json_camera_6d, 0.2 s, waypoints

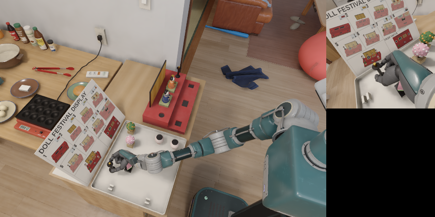R -241 272 957, -76 61 22, -44 -74 51, 14, tips 15 26 124, 15 67 125, 7 43 74, -10 40 66, -21 39 59. Base. Camera 1004, 5 -59 -81
{"arm": {"position": [-0.241, 0.272, 0.957], "rotation": [-0.474, -0.294, -0.830, -0.438, -0.739, 0.512], "gripper": 0.014, "thumb": [0.015, 0.026, 0.124], "index": [0.015, 0.067, 0.125], "middle": [0.007, 0.043, 0.074], "ring": [-0.010, 0.040, 0.066], "little": [-0.021, 0.039, 0.059]}, "base": [0.000, 0.000, 0.000]}

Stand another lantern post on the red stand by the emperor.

{"arm": {"position": [-0.241, 0.271, 0.958], "rotation": [-0.474, -0.296, -0.829, -0.434, -0.741, 0.512], "gripper": 0.009, "thumb": [0.015, 0.031, 0.124], "index": [0.016, 0.062, 0.126], "middle": [0.006, 0.044, 0.074], "ring": [-0.010, 0.040, 0.066], "little": [-0.022, 0.040, 0.059]}, "base": [0.000, 0.000, 0.000]}
